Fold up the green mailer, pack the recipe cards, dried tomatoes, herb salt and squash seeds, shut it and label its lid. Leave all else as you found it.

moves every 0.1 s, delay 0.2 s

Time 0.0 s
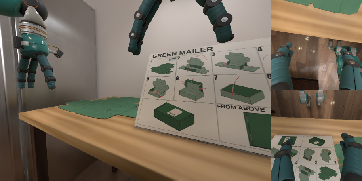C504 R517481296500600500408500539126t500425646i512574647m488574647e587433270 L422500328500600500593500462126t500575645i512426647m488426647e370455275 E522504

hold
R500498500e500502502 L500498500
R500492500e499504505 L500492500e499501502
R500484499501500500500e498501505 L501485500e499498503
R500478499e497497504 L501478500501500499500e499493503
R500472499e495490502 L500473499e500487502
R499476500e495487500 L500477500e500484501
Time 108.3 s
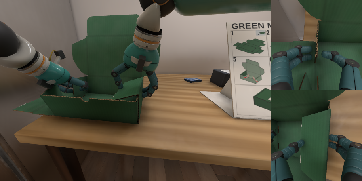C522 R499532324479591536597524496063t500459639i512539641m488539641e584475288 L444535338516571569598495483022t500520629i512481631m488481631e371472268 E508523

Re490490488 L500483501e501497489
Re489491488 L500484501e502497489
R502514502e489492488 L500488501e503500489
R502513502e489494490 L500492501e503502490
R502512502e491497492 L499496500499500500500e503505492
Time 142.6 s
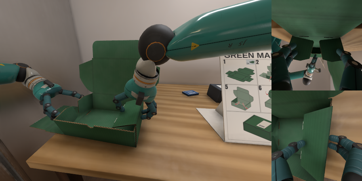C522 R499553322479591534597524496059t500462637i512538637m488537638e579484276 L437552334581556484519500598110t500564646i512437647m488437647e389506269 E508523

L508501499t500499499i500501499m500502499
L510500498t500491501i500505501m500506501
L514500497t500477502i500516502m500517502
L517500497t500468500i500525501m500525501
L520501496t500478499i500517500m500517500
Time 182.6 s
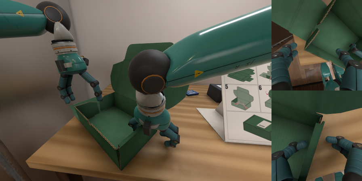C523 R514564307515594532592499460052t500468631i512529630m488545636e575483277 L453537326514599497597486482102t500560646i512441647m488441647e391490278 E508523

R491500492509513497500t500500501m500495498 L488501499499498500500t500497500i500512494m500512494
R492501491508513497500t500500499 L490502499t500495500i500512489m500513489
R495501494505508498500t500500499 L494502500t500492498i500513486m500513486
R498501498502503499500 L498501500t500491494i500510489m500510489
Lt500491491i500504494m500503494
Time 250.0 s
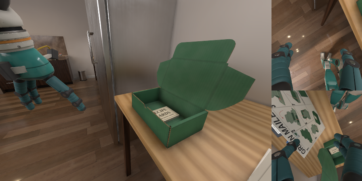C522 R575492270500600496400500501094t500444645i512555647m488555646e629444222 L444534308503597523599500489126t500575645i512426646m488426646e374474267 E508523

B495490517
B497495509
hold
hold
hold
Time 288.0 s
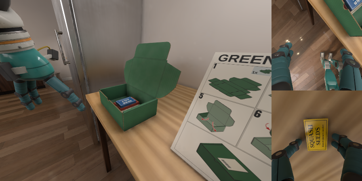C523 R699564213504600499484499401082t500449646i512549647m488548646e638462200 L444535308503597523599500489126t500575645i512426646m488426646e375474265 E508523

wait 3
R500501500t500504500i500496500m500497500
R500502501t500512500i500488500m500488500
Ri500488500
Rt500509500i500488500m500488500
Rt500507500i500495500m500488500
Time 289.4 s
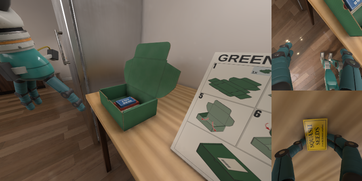C522 R699563213503600499484499401058t500462646i512535647m488538646e638462200 L444535308503597523599500489126t500575645i512426646m488426646e375474265 E508523

Rm500495500
hold
Rt500503500i500498500m500498500
Rt500510499i500492499m500493499
Rt500517497i500487497m500487498
R500501501t500519496i500484497m500485498
R500498501t500519496i500482497m500485498
R500494501m500485498
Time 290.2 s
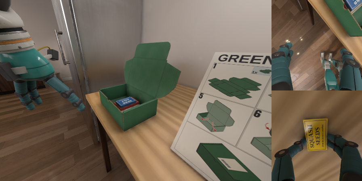C523 R699564213503600499484499401053t500464645i512534647m488535646e638462200 L444535308503597523599500489126t500575645i512426646m488426646e375474265 E508523

R500488500
R498483502
R491476509
R481470518
R472464525500496500500
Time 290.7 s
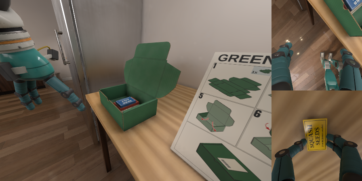C523 R698559213504600499484500401052t500464645i512533647m488533646e637458197 L444535308503597523599500489126t500575645i512426646m488426646e375474265 E508523

R466460530500491500500
R464458531500488500500
R462458531500487500500
R460461531500487501500
R458463532500486501500
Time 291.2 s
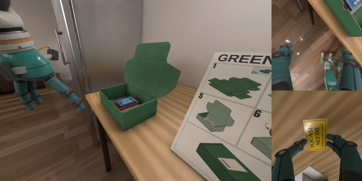C522 R683539227504600500495500400052t500464645i512533647m488533646e632446182 L444535308503597523599500489126t500575645i512426646m488426646e375474265 E508523

R457464532500486500500
R456466531500487500500
R454468532500487501500e502503504
R453470532500487501500
R453471532500487501500
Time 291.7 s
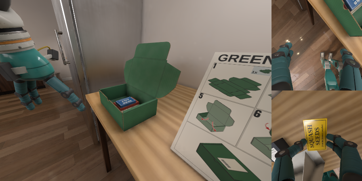C523 R660519245505600501521500402052t500464645i512533647m488533646e629442177 L444535308502597523599500489126t500575645i512426646m488426646e375474265 E508523

R451472531500487501500
R450474531499487501500
R449476532500487500500
R448478532500487500500
R448479531500487501500
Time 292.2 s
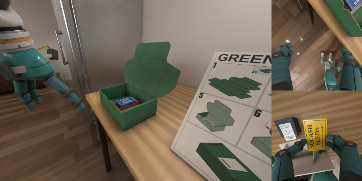C522 R633502262504600502544500410052t500464645i512533647m488533646e632443186 L444534308502597523599500489126t500575645i512426646m488426646e375474265 E508523

R447482531500487501500
R445484531500487500500e496498552
R445486531500486500500e490497554
R445488530500486500500e486496553
R443494530500486501500
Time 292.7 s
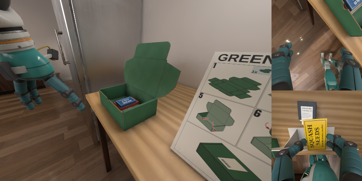C523 R604492280503600503565500424052t500464645i512533647m488533646e633445211 L444534308502597523599500489126t500575645i512426646m488426646e375474265 E508523

R443495530500486501500
R443497529500486500500
R443502528501486500500
R443507528501485500500e465500545
R442510527501484500500
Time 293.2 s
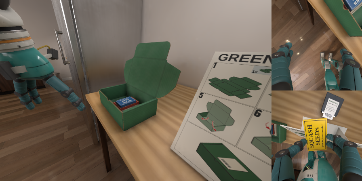C523 R573488296503600503583499444052t500464645i512533647m488533646e621444241 L444534308502597523599500489126t500575645i512426646m488426646e375474265 E508523

R443514525500485501500
R445519524500485501500
R447525523501485500500
R448530521501485500500
R452532518501490501500
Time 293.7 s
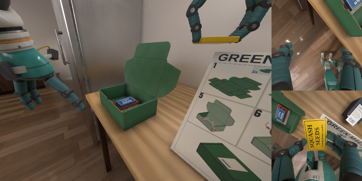C523 R541494311502600503596499470052t500464645i512533647m488533646e599446264 L444534308502597523599500489126t500575645i512426646m488426646e375474265 E508523

R458533515
R469529511
R478523508501500500500
R489513504
hold
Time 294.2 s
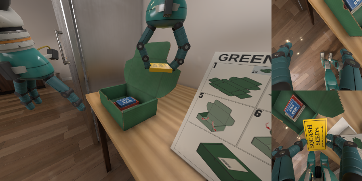C523 R517511320501600504599500485052t500464645i512533647m488533646e579455276 L444534308502597523599500489126t500575645i512426646m488426646e375474265 E508523

R500500500
R500500500
hold
B500501499
B500503497
B501506495
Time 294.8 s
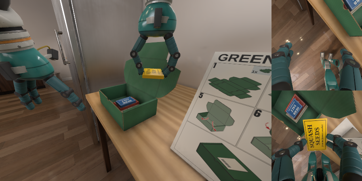C523 R514514321501600505599500485052t500464645i512533647m488533646e576457277 L444534308503597523599500489126t500575645i512426646m488426646e375474265 E508523

B501509493
B501511491
B501513490
B501516488
B502518486
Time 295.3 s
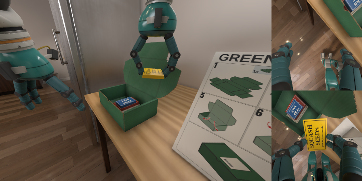C523 R514514321501600505599500485052t500464645i512533647m488533646e576457277 L444534308502597523599500489126t500575645i512426646m488426646e375474265 E508523

B502520484
B502522482
B503524480
B503526479
B503528478
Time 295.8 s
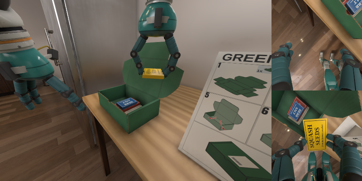C523 R514514321501600505599500485052t500464645i512533647m488533646e576457277 L444534308502597523599500489126t500575645i512426646m488426646e375474265 E508523

B503529477
B504531475
B504533473
B504534473
B504535472
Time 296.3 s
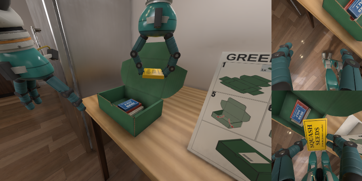C522 R514514321501600505599500485052t500464645i512533647m488533646e576457277 L444534308502597523599500489126t500575645i512426646m488426646e375474265 E508523

B504536471
B504537470
B504538469
B504538469
B505539468
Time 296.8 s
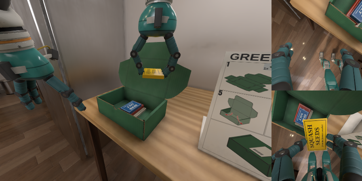C522 R514514321501600505599500485052t500464645i512533647m488533646e576457277 L444534308502597523599500489126t500575645i512426646m488426646e375474265 E508523

B505539468
B505540468
B504539468
B504539468
B505539468
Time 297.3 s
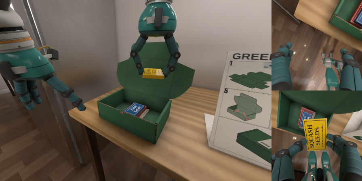C523 R514514321501600505599500485052t500464645i512533647m488533646e576457277 L444534308502597523599500489126t500575645i512426646m488426646e375474265 E508523

B505539469
B504538469
B504538470
B504537470
B504536471
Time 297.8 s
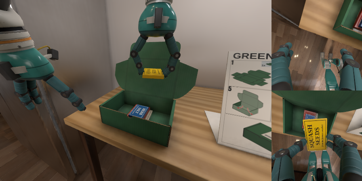C523 R514514321501600505599500485052t500464645i512533647m488533646e576457277 L444534308502597523599500489126t500575645i512426646m488426646e375474265 E508523

B504534473
B504533474
B504532474
B503530475
B503528477
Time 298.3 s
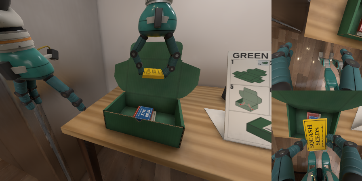C523 R514514321501600505599500485052t500464645i512533647m488533646e576457277 L444534308502597523599500489126t500575645i512426646m488426646e375474265 E508523

B503526479
B503525480
B502523481
B502521483
B502519485
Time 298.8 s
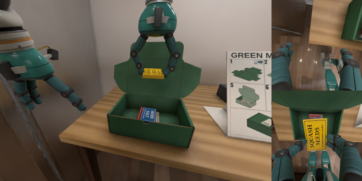C523 R514514321501600505599500485052t500464645i512533647m488533646e576457277 L444534308502597523599500489126t500575645i512426646m488426646e375474265 E508523

B502517487
B501514489
B501512490
B501510492
B501507494
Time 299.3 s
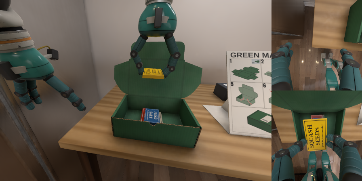C523 R514514321501600505599500485052t500464645i512533647m488533646e576457277 L444534308503597523599500489126t500575645i512426646m488426646e375474265 E508523

B500504496
R501500500 B500502498
hold
hold
hold
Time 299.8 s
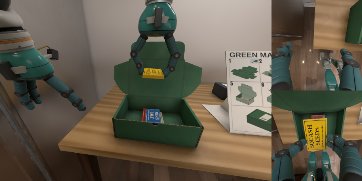C523 R514514321501600505599500485052t500464645i512533647m488533646e576457277 L444534308503597523599500489126t500575645i512426646m488426646e375474265 E508523

R501516501
R503533502
R504543501499500500500
R505544500
R504537499
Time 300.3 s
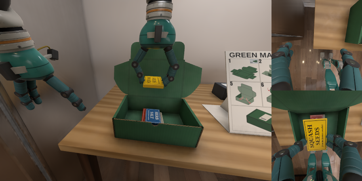C522 R515524322501600504599500485052t500464645i512533647m488533646e576461278 L444534308503597523599500489126t500575645i512426646m488426646e375474265 E508523

R503528499
R502515500500500501500
R501505500
R500500500500500500500
hold
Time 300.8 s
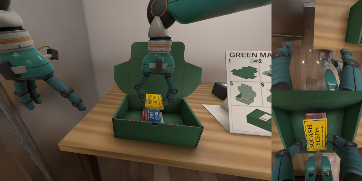C523 R517539321500600504599500485052t500464645i512533647m488533646e578470278 L444534308503597523599500489126t500575645i512426646m488426646e375474265 E508523

hold
hold
R502513503
R503526506
R502530504
R500524502
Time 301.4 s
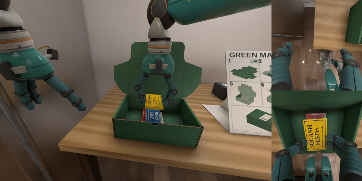C522 R517541322501600504599500485052t500464645i512533647m488533646e577472278 L444534308503597523599500489126t500575645i512426646m488426646e375474265 E508523

R500518500
R500512500
R500506500
R500502500t500514497i500488497m500490498
Rt500505499i500496499m500497499
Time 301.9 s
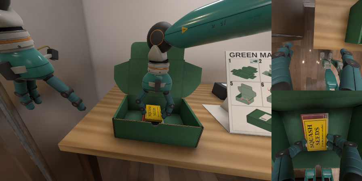C523 R518553323501600503599500485052t500464645i512533647m488533646e576478278 L444534308503597523599500489126t500575645i512426646m488426646e375474265 E508523

Rt500499500i500501500m500501500
Rt500498500i500502500m500502500
Rt500497500i500503500m500503500
Rt500496500i500504500m500504500
Rt500490500i500510500m500509500
Rt500493500
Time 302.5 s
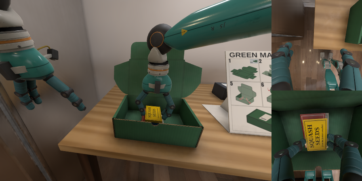C523 R518553323501600504599500485057t500462645i512536647m488536646e576479278 L444534308503597523599500489126t500575645i512426646m488426646e375474265 E508523

hold
hold
Ri500501500
hold
hold
hold
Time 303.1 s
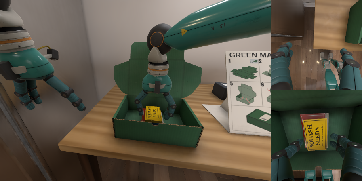C523 R518553323501600504599500485074t500454645i512545647m488544646e576479278 L444534308503597523599500489126t500575645i512426646m488426646e375474265 E508523

hold
R500501500
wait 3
R500496499 L508492514501510498500t500491500i500509500m500509500
R500491499 L516483529503522496500t500488500i500513500m500513500
R500486499 L520478537505533493500t500489500i500512500m500512500
R500484498 L521478539506540491500t500491500i500511500m500511500
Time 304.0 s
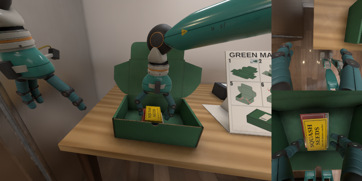C522 R518553323501600504599500485074t500454645i512545647m488544646e576478278 L446533311505597523598499483126t500573646i512428647m488427647e375474266 E508523

R499482498 L521478539506542491500t500493500i500505500m500505500
R501482498500499500500t500497500i500503500m500504500 L521477539506542492500t500494500i500505500m500505500
R511480501501495501500t500492500i500508500m500509500 L522478540506543492500t500494500i500504500m500505500
R522477504503490503500 L522478541507543491500t500499501i500506501m500506501
R528474506505483504500 L520481537506539492500t500503499i500502500m500502500
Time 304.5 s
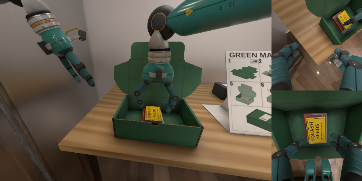C522 R518544322501600504599500486075t500453645i512545647m488545646e578473278 L458521331535592517561491422098t500558646i512443647m488443647e382475273 E508523

R530472506507477506500m500502500 L518483532505534494500t500499499i500501500m500501500
R531470505508474507500 L516485528505528495500t500493500i500506500m500506500
R535466506509470507500 L515486526504519496500t500478500i500516500m500517500
R539462509510466508500 L513488522502511498500t500495500i500503500m500504500
R541463511511463509500 L507493513t500505499i500495499m500495499
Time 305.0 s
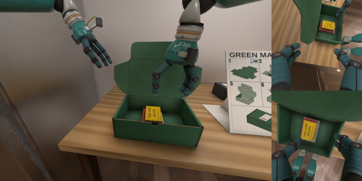C523 R532529325489599513597509521089t500446645i512553647m488553646e596467270 L469509350553585494495495400091t500555646i512448647m488448647e405476289 E508523

R541466512511462509500 Lt500511499
R539471514511463509500 Lm500493500
R537476517512463509500 Lm500497500
R534485520511465509500 Li500499500
R531493522510467508500
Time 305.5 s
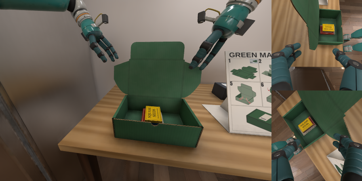C522 R553510331462591515560512579090t500446645i512553647m488553646e612465258 L473506356554584490485497401088t500554645i512448646m488448646e416473293 E508523

R525499521507477505500
R519503518504489502500
R511503511
hold
hold
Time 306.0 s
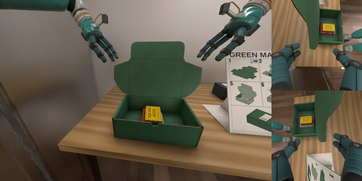C523 R568506341445583506515503599090t500446645i512553647m488553646e605469264 L472506356554584490486497401090t500554645i512447646m488447647e416473293 E508523

hold
R497506501t500501500i500499500m500499500 L503506497t500499500i500501500m500501500
R493513501500499500500 L506512494
R489518501500499500500 L509517494
R487519501t500505500i500497500m500495500 L512519496t500496500i500505500m500504500
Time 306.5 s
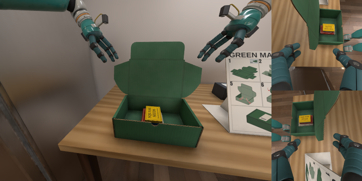C523 R569507342446584506515503599090t500446645i512553647m488553646e604469265 L473507355554584490486497401090t500554645i512447646m488447647e416474293 E508523

R487519501t500512500i500489500m500487500 L513519497t500488500i500513500m500512500
R490517501i500489500 L511517498i500513500m500512500
R492512500i500488500m500488500 L508512498t500491500i500513500m500512500
R495507500t500504500i500488500m500488500 L505507498t500495500i500512500m500512500
R497503498t500503500i500488500m500488500 L501504497t500496500i500512500m500512500
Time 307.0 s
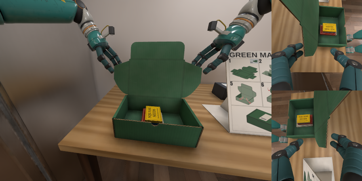C523 R563517343446584505514503599071t500456645i512545647m488543646e603474266 L479517353554584490486497401071t500545645i512457646m488456647e416479293 E508523

R499501496t500507500i500488500m500488500 L499502496t500492500i500512500m500512500
R500500496t500512500i500488500m500488500 L499500496t500489500i500512500m500512500
R500500497t500512500i500487500m500489500 L500499496t500488500i500498500m500512500
R500500498t500512500i500494500m500495500 Lt500488500m500505500
Rt500511500i500494500m500496500 Li500497500
